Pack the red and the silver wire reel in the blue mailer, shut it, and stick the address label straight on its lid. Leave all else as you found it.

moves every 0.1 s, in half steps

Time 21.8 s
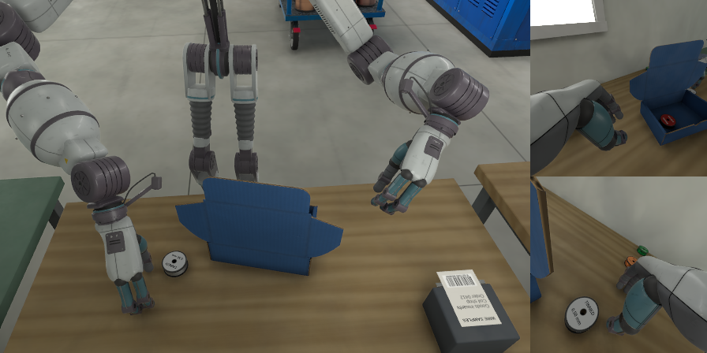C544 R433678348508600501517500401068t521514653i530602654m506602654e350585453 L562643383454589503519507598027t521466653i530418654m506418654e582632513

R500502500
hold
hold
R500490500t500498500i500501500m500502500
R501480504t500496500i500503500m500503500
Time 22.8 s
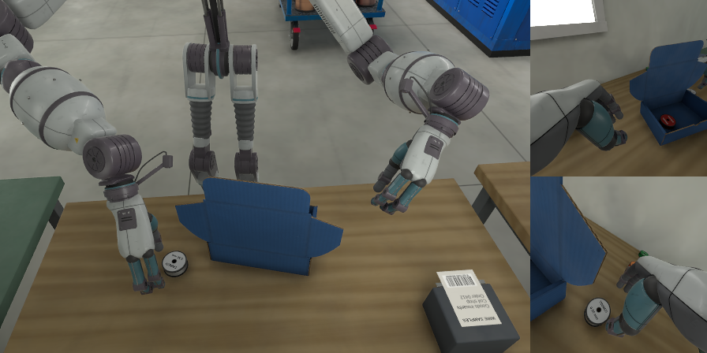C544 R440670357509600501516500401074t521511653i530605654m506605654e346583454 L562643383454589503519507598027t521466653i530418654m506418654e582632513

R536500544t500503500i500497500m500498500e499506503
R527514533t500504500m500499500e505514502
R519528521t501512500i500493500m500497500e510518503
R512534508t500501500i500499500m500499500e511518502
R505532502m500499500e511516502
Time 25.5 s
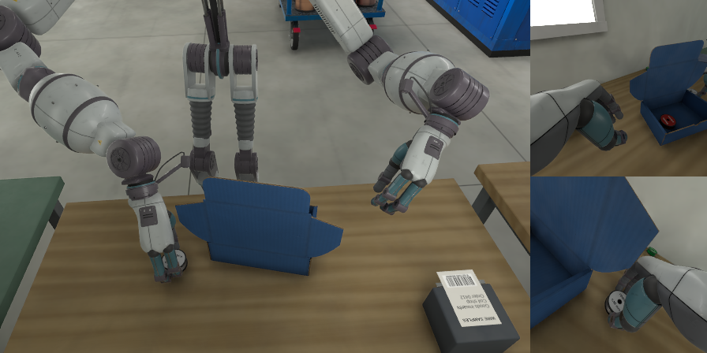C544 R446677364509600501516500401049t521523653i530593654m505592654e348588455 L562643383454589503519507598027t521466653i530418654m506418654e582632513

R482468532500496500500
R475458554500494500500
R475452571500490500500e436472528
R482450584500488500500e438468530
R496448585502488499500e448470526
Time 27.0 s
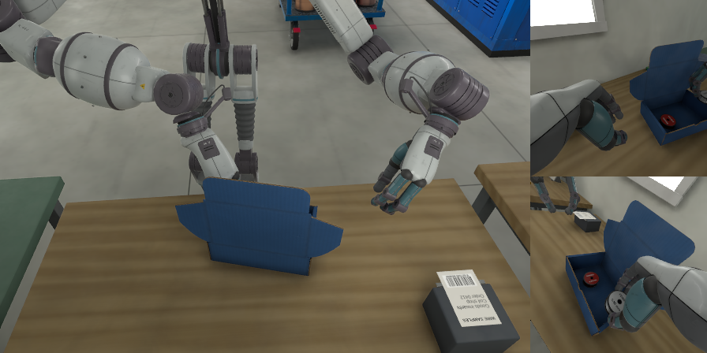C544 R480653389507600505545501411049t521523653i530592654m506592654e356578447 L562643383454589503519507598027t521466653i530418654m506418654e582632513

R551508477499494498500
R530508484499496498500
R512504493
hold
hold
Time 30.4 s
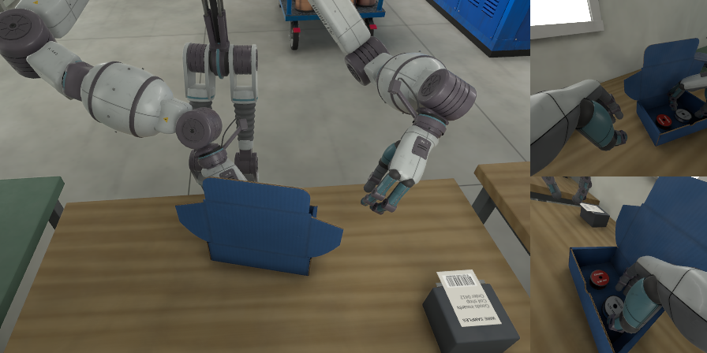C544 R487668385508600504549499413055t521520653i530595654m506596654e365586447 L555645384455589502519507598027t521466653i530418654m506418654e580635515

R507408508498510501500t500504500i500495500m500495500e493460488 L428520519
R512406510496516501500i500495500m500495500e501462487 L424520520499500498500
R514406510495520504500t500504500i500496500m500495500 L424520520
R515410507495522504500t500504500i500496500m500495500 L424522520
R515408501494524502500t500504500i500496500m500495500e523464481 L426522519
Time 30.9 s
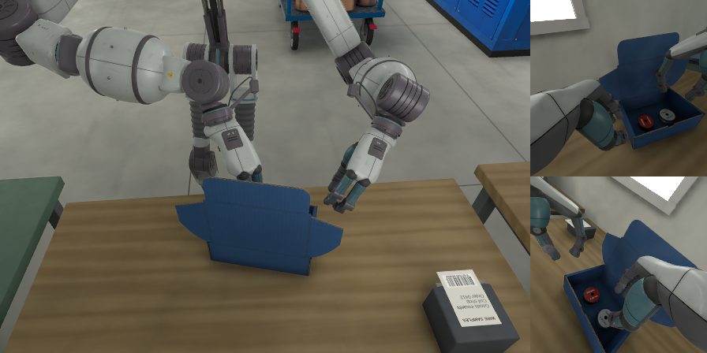C544 R490644387507600499535497406042t521525653i530588654m506588654e366577443 L536650390456590502519507598027t521466653i530418654m506418654e573641520

R515410494493524503500t500504500i500496500m500495500e528460479 L424522520
R514408491493524505500t500504500i500496500m500495500e533456479 L423518518499500498500
R511410485495526504500t500504500i500496500m500495500e537456480 L423520518
R512410481494526502500t500504500i500496500m500495500e540454481 L426520519
R508416471493526503500t500504500i500496500m500495500e542456482 L429524520
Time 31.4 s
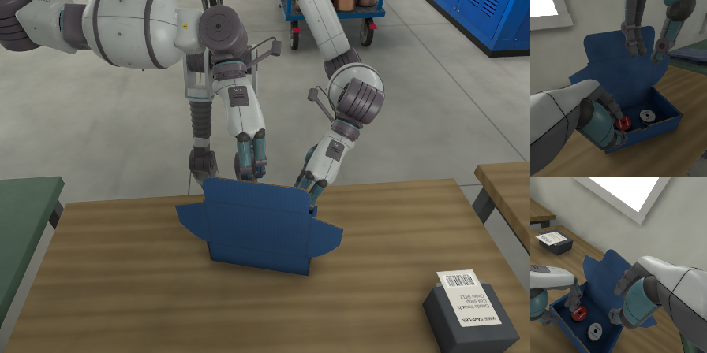C544 R493621383504600492513491401030t522531653i530582654m506580655e374566438 L516655395457590502519507598027t521466653i530418654m506418654e564647524

R507420461493526505500t500504500i500496500m500495500e545456483 L434524518
R504434447493526505500t500505500i500496500m500495500e546462485 L446530516
R500450438493526503500t500505500i500496500m500495500e544470488 L456536514499500498500
R497472435493524503500t500505500i500495500m500495500e540480492 L472536511
R494486438493522503500t500505500i500495500m500495500e536486493 L481532507
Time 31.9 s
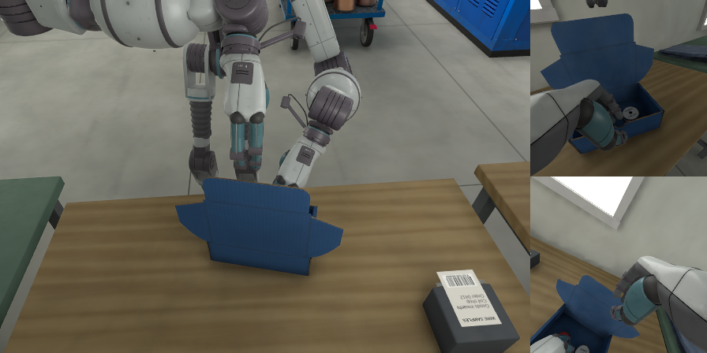C544 R493605369499599486490486402016t522538653i530576655m506572655e385557435 L503663399458591502519507598027t521466653i530418654m506418654e557651529

R494498455494516502500t499505500i500495500m500495500 L489524504
R495506470496510501500t499505500i500495500m500495500 L495518504
Rt500505500i500495500m500495500
R499502496t500505500i500495500 L499502503
Rt500505500i500495500
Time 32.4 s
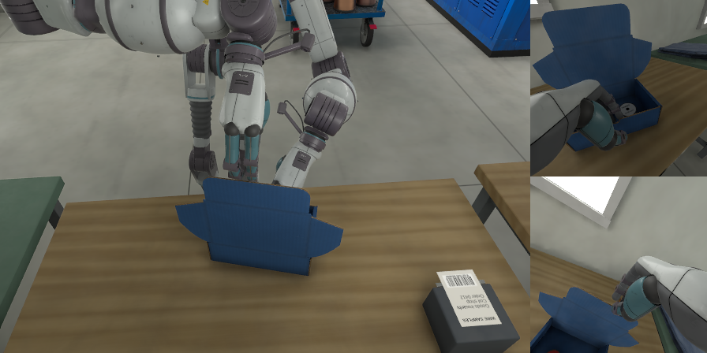C544 R492605362497599483482483403001t521545653i530568655m506565655e389557434 L502667400458591502519507598027t521466653i530418654m506418654e555652531

Rt500505500 L500500500
Rt500503500i500499500
R502504499t501507498i499495498m500498499 L500500500
R503508501t502516494i499488495m501495497 L499502503
R503514503t503525489i499482492m501492495 L500504506
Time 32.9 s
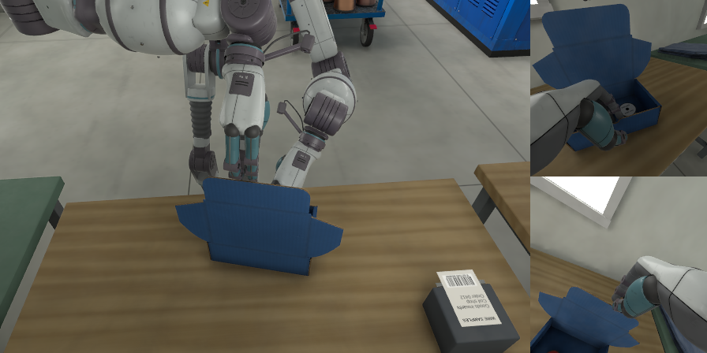C544 R492606362497598483482483403000t521551653i530565654m506563654e389557434 L501667400458591502519507598027t521466653i530418654m506418654e555652531

R504518505t502518493i499486495m500495498 L499504509
R504520511498498501500t501509497i499492497m500498500 L499502509
R505518519496498501500t500501499i500497499m500501501 L501502508
R505520530494500500500t500499500i501499500m500502501
R507526540494500500500e499512503 L499502503
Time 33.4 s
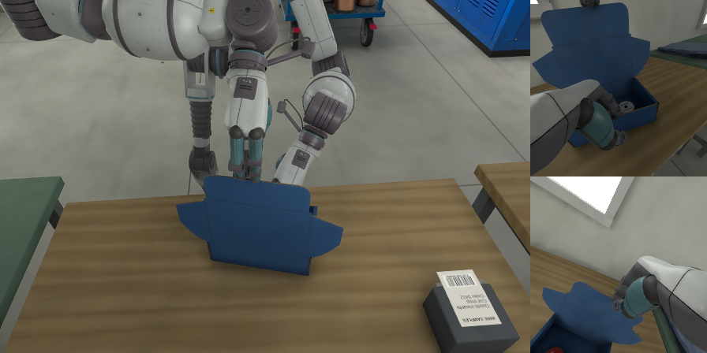C544 R494609366497598480482480404000t521550652i530564655m506561653e388560435 L501668402458591501519507598028t521466653i530417655m506418654e556652533

R508540544494500502500t500500499e499516503
R508556538494500502500m500500501 L500502500
R507574529495500504500m500500501
R505582519495500504500i500501500
R502560510494500502500e506526504 Li500503500
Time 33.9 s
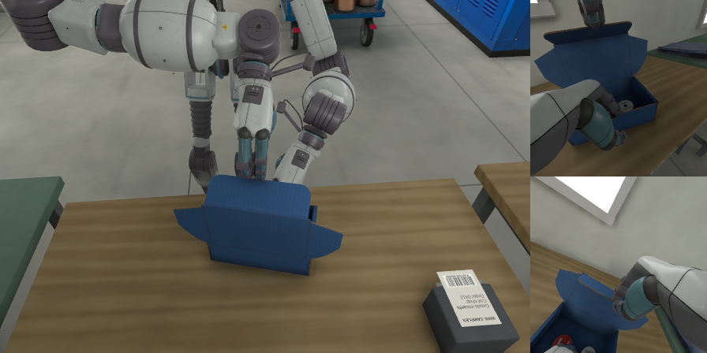C544 R495621375495596473483473405000t521548652i530563654m506560653e389567436 L501669402458591502519507598029t521466653i530417655m506417655e556653533

R501540508496500501500
R500512504501500502500m500503501 Li500501500
R499488498508500499500
R493458492513502495500t500498500i500505500m500507501 Li500500499
R485442489514504492500t500490501i500513501m500515502e480472497 L501500497
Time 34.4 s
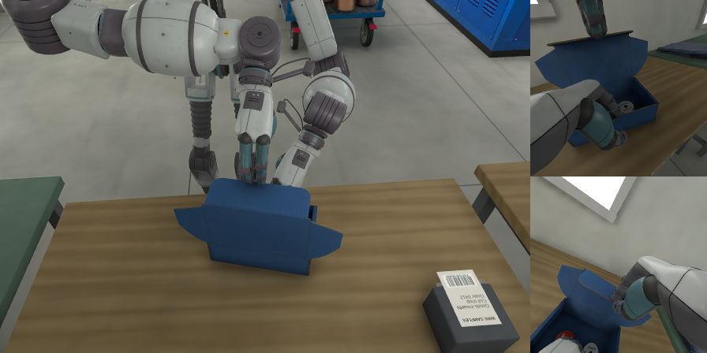C544 R495621376496597476482476405000t521548652i530565654m506562653e388567436 L501668402458591502519507598028t521466653i530418655m506417654e556652533

R468438482510508488500t500485501i500513500m500521503e465474498 L503490497
R448448477506514483500i500515500m500516501e446488505 L509476495500498500500
R427470472502520476500i500509500m500512500e427510515 L521458488
R413488468496522472500m500504499e415522524 L532440477
R408508471496524472500t501500500i499501500m500501500e411536531 L544430469501498502500
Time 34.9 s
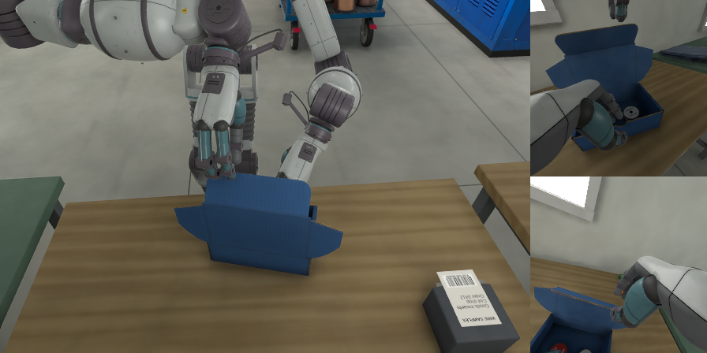C544 R481610370511597479466484407029t521534653i530583655m506584655e373566438 L506660399457590501518507598028t521466653i530418654m506418654e559651529

R408524477496526472500t501500500e415544536 L554428462501496502500
R416538487493526471500m500499500e421554540 L562426455501492502500
R426550496493526471500e429558544 L564428448501488502500
R439556504495524474500 L560434443501484502500
R453552507496520478500 L555434437501482502500
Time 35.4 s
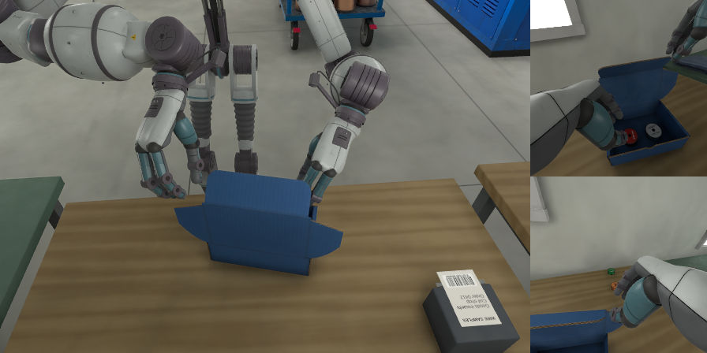C544 R461620367530591470443492418029t521534653i529582655m506583655e354579449 L521641387456590498509507599028t521466653i530418654m506418654e565644515

R471542507496514484500 L549440430501478502500
R485528506498508490500 L544444424501472502500
R494514502 L535452418501468504500e478486429
L528460417501466504500
L518474423501468504500
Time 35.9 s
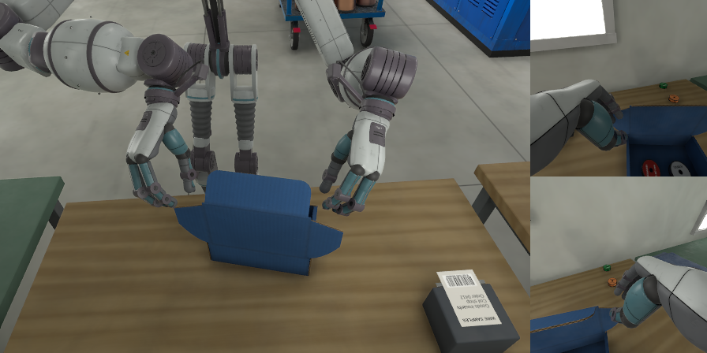C544 R457626368535587466437496423029t521534653i529582655m506583655e350586453 L531627366454588488484505599028t521466653i530418654m506418654e563639497

L511486434499472503500
L506498453498480501500
L503504473500486500500
L500504487
hold
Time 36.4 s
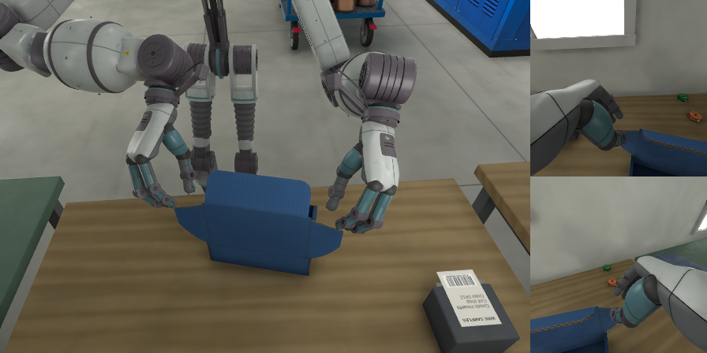C544 R457626368535587466437496423029t521534653i529582655m506583655e350586453 L533625355455587482468504595028t521466653i530418654m506418654e558638489

hold
hold
hold
R502508499 L496508500
R506516498502502499500e506502498 L493516498502500499500
R511530494506502498500e514506497 L489530498504500499500
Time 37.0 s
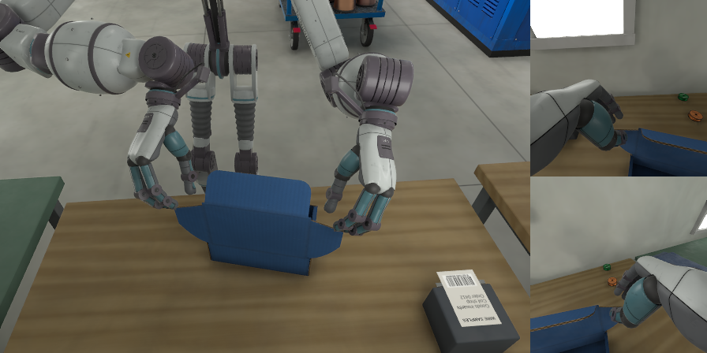C544 R458628368535588467436496423029t521534653i529582655m506583655e351586453 L532627355455588482468503595028t521466653i530418654m506418654e557638489

R515534490507502497500t500501500i500498500m500498500e519512495 L484536497506498500500t500498500m500501500
R516540492509506496500t500504500i500495500m500495500e524518495 L482542496511494500500t500494500i500503501m500505500
R515538494511510496500t500507500i500492500m500492500 L483538496513488500500t500491500i500507501m500508500
R508522493512518493500t500510500i500495500 L490522495513482501500t500495500i500510500m500510500
R503514497514524492500t500505500i500495500m500495500 L496514500516476503500t500495500i500506500m500505500
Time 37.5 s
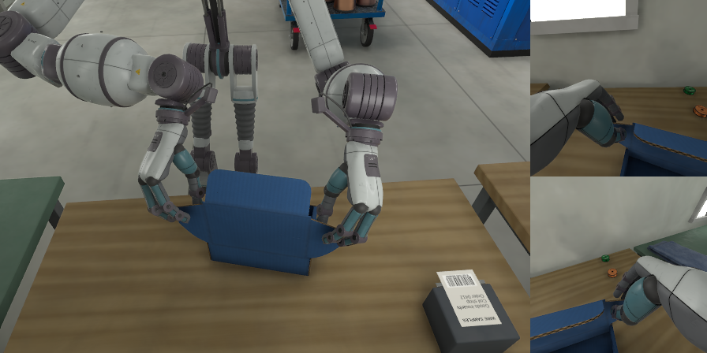C544 R461636366536589472431506428015t522540653i529576655m506576655e357590452 L529636354456589486461495592014t521459653i530424655m506425655e552640488

R501508502518528491500t500500501i500495500m500498500 L498506501520472501500t501500500m500501500
R500502500520530490500t501507498i500494498m500496498 L500502500522470500500t501489497i500506498m500502499
R500502500522530492500t502519493i500488495m500493496e536504488 L499502498524470502500t503479493i500513495m500506497
R500502500523528493500t504527489i500485493m500490495 L500502500526470501500t504471489i500517493m500510495
R502500499525528493500i500489495 L500500500527470498500t504474490i500511495
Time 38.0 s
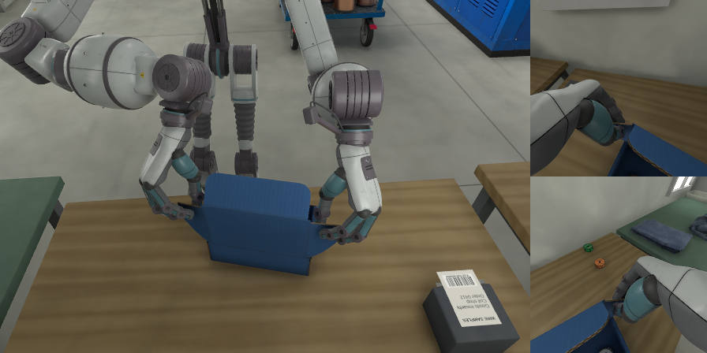C544 R462637367537590478416523451003t521545652i529563650m506574654e366593450 L528636355457590493439477576003t521455653i530438651m506425654e546638480

R500498500525528493500t503523491i500493497m500489496 L503498501527472498500t503474489i499507497m500512495
R501498502523528493500i500494498e536498488 L503498501525474497500
R501498502521526494500t503523491e529484485 L503498501523476498500
R500498500518520496500t503525491i500494498m501489496e520476484 L503498501518478497500t504475490m501511496
R499498498514516497500t503519493i500495498m500491497 L503498501514482497500t503481493i500504498m501508497
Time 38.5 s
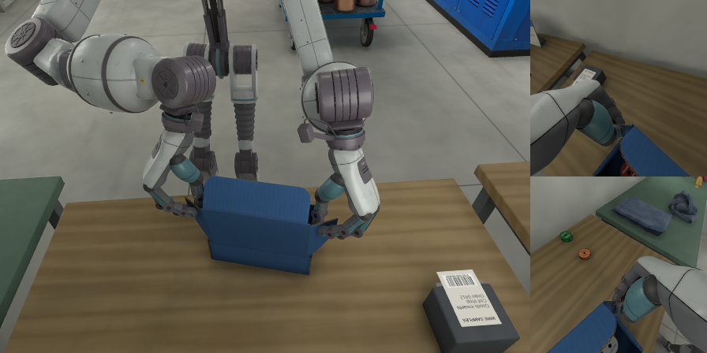C544 R463637367539591487410536476002t521545652i530561650m506574654e374591446 L527636356459591501424465555002t521455652i529439650m505426654e541633470

R497498499506510500500t501507498i500499499m500497499e507488491 L503498501t501493498i500501499m500503499
R498498501501504502500t500500499i500501500m499500500 Lt500500499i500499500m499500500
R496500501493494503500t501500500 L505498502494506500500t500501500m499500500
R497500503484486504500t501500499i500502500m500500499 L505500502484514502500i500499501m500499500
R496500506479480506500t502500500i500502500m500501499 L504502505477520502500t502499500i500498500
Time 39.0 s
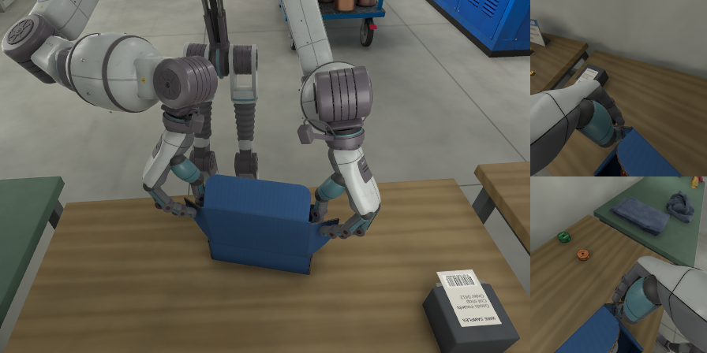C544 R462637367538591485409533474007t519542652i530562650m506575654e373590446 L528636356459591500425467556007t519458653i529437651m505424655e541634471

R496500506475476507500t502499499i500504500m500503499 L504502505475524503500t502501499i500496500m500497499
R491502505473474508500t502494500i500510502m500507500 L508502504473526502500t502506499i500490501m500493499
R488504507473474508500t502497500i500508502m500503500 L514504503473526502500t503503500i500493502m500497499
R478506510475474507500t502494501i500511503m500505500e443492519 L523506504473526502500t502505501i501492503m500496500
R469508514476474509500t500497501i500509502m500502500e436490522 L533508503472528500500t500504501i501491502m500497500
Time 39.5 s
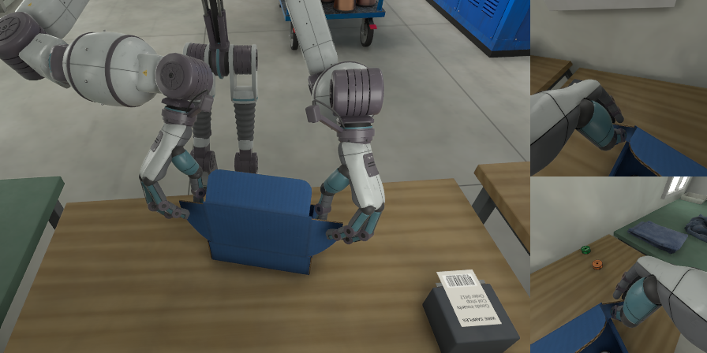C544 R460638369536589473417517447019t522537652i530573652m506581654e361589450 L531637356457590488441482578019t522462652i529428653m505419654e548640484

R458506514476474511500t500494501i500511502m500505501e429490527 L545508500474528499500t500507501i501488502m500494501
R452508514479472512500t499492500i500512501m500507500e426492530 L550508496475528497500t500509500i500487501m500492501
R450502504479472512500t500490500i500512501m500510500e428484531 L549502488475528497500t500511500i500487501m500490501
R453500494481472511500t500489500i500512500m500511500e436480528 L544500479474528495500t500511500i500488500m500489500
R462500484483474513500t500489500i500511500m500510500 L532500471478526493500t500510500i500489500m501490500
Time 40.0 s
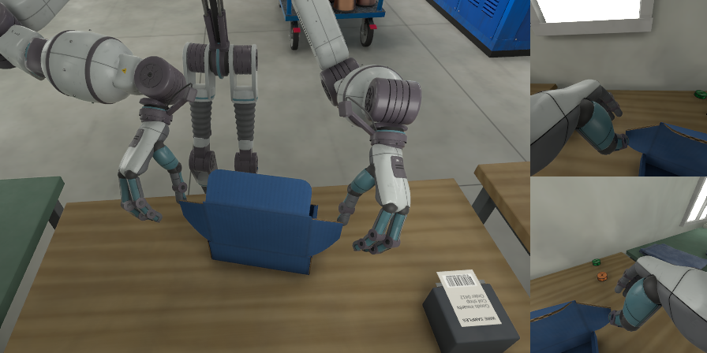C544 R449638371534587465430498429043t521527653i530589655m506591654e343585457 L541637354456588480461501592044t521474653i530411655m505408655e559640494

R470502477487478511500m500505500 L520502469483522494500t500507500m501495500
R484498474490484508500t500496500m500502500 L510498470486516497500m500499500
R492498478493490505500 L502500478491510499500
R498500488496494501500 L498502488
L499500496
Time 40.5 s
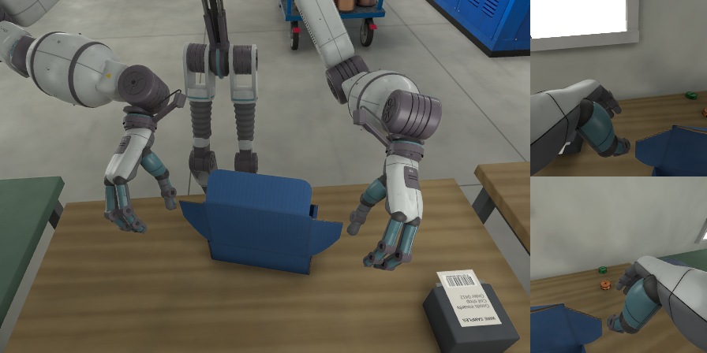C544 R443638365532587462443486419060t521518653i530598654m506598654e338583459 L545637347456587476476514596060t521482653i530402655m506402655e562637492

hold
hold
R503500501 L498500501500502500500
R507500502498498501500 L494500500499504498500
R514500503499496503500 L488500502497504499500
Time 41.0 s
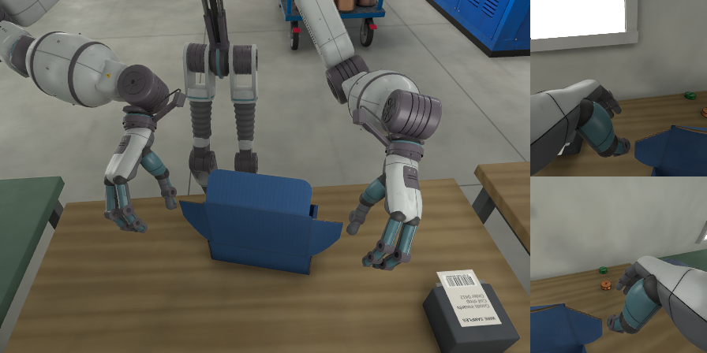C544 R444638365533586462444485419060t521518653i530598654m506598654e338583459 L544637347456587477477515596060t521482653i530402655m506402655e562637491

R518500504499494503500 L484500504497506499500
R518498504499496503500e510494492 L483498506497506499500
R517498504499496503500e508494493 L483496506497506499500
R517496506498498501500e508498493 L485498510
R517500511 L487500516500502500500
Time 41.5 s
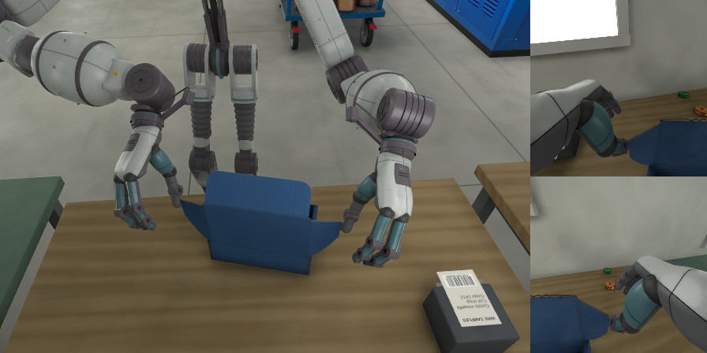C544 R448638366532587462447483417060t519518653i530598654m506598654e341582457 L541636348456587476482517597059t519481653i530402655m506402655e562638493

R520500514t503499500 L486502520t504501501
R525500516500500500500t504499501 L484500525t504502501
R531502520t505499501 L479500529t505502501
R536502521 L473500531
R538500516500500500500t506498500e526504488 L468500529
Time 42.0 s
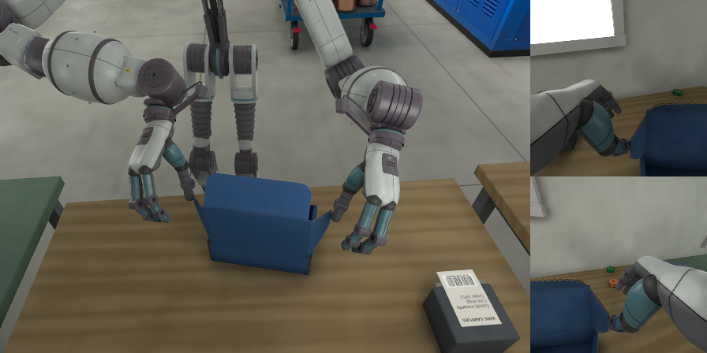C544 R454637371533587462448483416059t520519653i530598654m506598654e344584456 L536636356456587477482517597060t520482654i530402655m506402655e562640498

R538500511500496500500t505498500e525500486 L469500525501504502500t504501500
R536500504503490497500e512498493 L470500516503512503500
R531504497504484494500e499498498 L474504510508518504500
R522500490505476492500e484488504 L477500500508524505500
R515502490507468489500t501500500e473484508 L479502495511530507500
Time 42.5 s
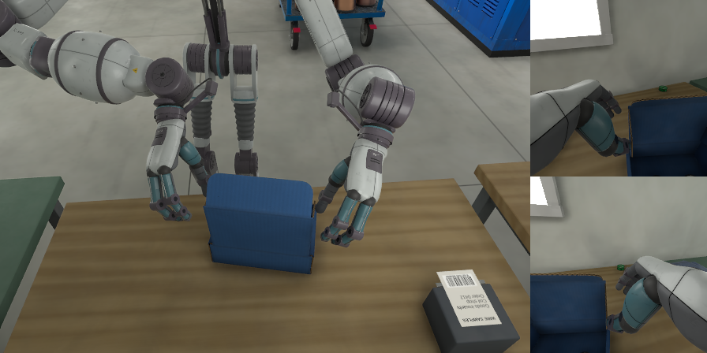C544 R463638372539586468458487410061t523517653i530598654m506598654e346583454 L529637360452586485494513599060t522483654i530402655m506402655e563640498

R513500489508464488500e470480511 L483500494512534508500
R511500489508464488500t499502500i500498500m500498500e471476509 L485500495512536508500t500499500i500502500m500502500
R511498489508464486500t499505500i500495500m500495500e476472505 L487500494512536508500t499495500i500505500m500505500
R512500491510464486500t499505500 L488504496514536508500m500505500
R511500494508466488500t500505500i500495500m500495500 L489502498514534508500t500495500i500505500m500505500
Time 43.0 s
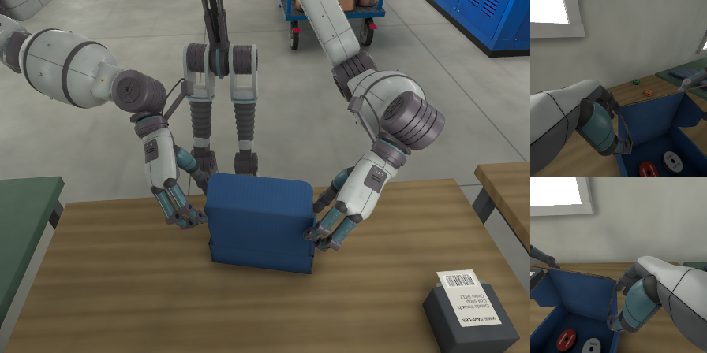C544 R467638370555583491488497401055t521520653i530595654m506594654e340577456 L524637360446583512526503597054t521480653i530406655m506406655e565631485

R511500494507468489500t501506500i500501500m500496500 L487500499511530507500t501494500i500505500m500505500
R511500494505476492500t501504500i500501500m500495500 L489500498508522505500t501495500i500505500m500505500
R508498493504484494500t501504500m500495500 L492498495506516504500t501495500i500505500m500505500
R506498493502492495500t501504500 L493498494t502495500i501500500
R502498493t501506500m500496500 L495498493t502494500i500499500m500503500
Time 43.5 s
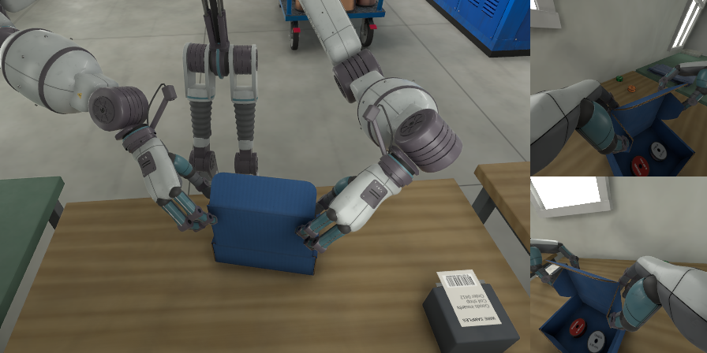C544 R470637369560580505507501400047t520524653i530596654m506587654e340570454 L522636359446579527544499590044t520476654i530410655m506413655e564625475

R502500493501500497500t501509500m500495500 L494502496501500502500t501498500i500501500
R504500492t501505500i500497500m500499500 L494500496t502490498i500509499m500503499
R506502493501502497500t502514497i500491499m501496498 L492500496501498504500t502481496i500515497m500505498
R509502495500502496500t503524494i500485498m501492497e506504498 L490500497t503474493i500518495m500507497
R511502494500504496500t503527493i500484497e507508497 L487502499501496504500i500514496
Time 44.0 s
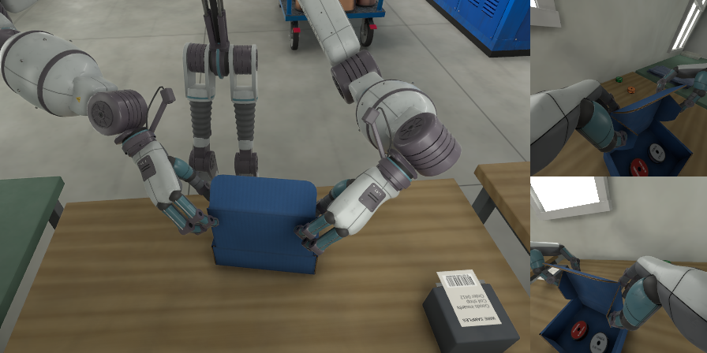C544 R471638367562578505506502400045t520525654i530594654m506587654e341570453 L520637358444578528543499590023t521463651i529419653m506419653e562625474

R511500494500504496500 L484500497501496504500t502483495i500513497m500507499
R511502496500506496500 L485502499501494504500t500489497
R511500494499508496500t503519495i499488498m500491498 L489500498501492504500t500491498i500508499m501505500
R509502495499510496500i500492499m500493499 L491502499501490504500t501491498i500507499m501505500
R507502497500510496500t502510497i500492498m500494499 L491502499501490504500t502490497i500508498m500505499
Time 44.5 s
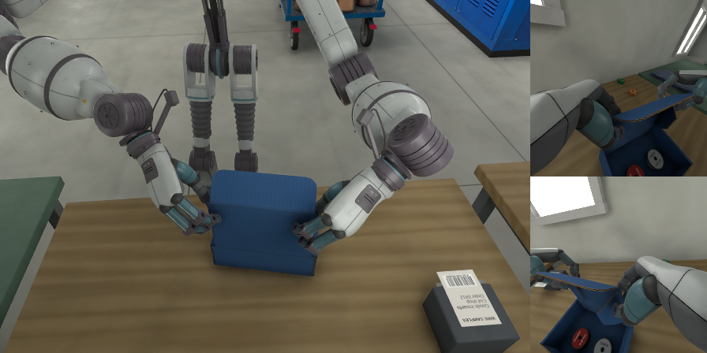C544 R472638365565576501500501400011t521546649i529578652m506576652e342575453 L518637357440576525537499593005t521453649i529429652m506427652e561627476

R506502500500510496500t502512497i500493499m500494500 L492502501501490504500t502488497i500509498m500505500
R506500500499508496500t502513496i500493499 L494502500501492502500t502487496i500511497m500504499
R504500499499506498500t502513496m500494499 L496502500501494502500
R504500499499504498500t501513496i500493499m500493499 L496502500t502486496i500512496m500505499
Rt501513496 Li500512496
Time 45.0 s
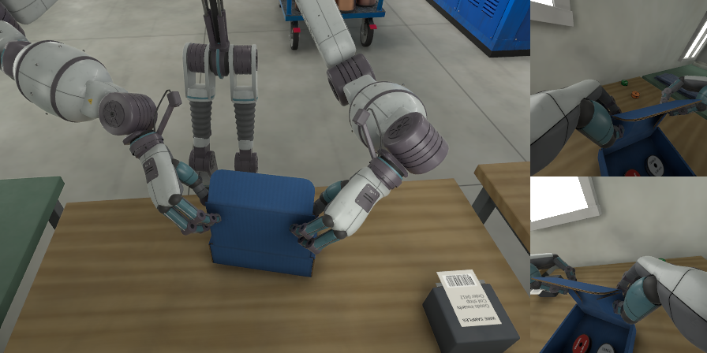C544 R473638365567574497494501400001t522551649i529573652m506571652e342580455 L517637357437574522531498595002t520452650i530430653m506431652e560629478

R505500502t501513496i500493499m500494499
Rt501514495i500493498m501493498 Lt502484495i500513496m500506498
Rt501515495i500492498
Rt501516494m501492498 Li499514495m500507497
R505500502498500501500 L496502506496498501500t503482494m501508497
R507500506492500501500t501517493i500491497m500492497 L496502508492498501500
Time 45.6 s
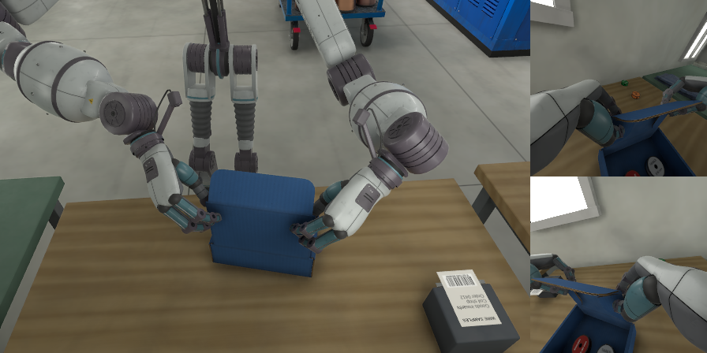C544 R473638365567574496494500400000t522551650i529571653m506569654e342580455 L517637357436574521531499595001t520453651i529431653m506432653e560630478

R507500512484500502500 L497502516484500504500
R507500519475498503500 L500502522476500505500
R508504527470498505500e494554530 L499506532471498507500
R510506533466498506500 L500508539466500506500
R510508539465500504500 L501510542464500507500t502483494m500508495
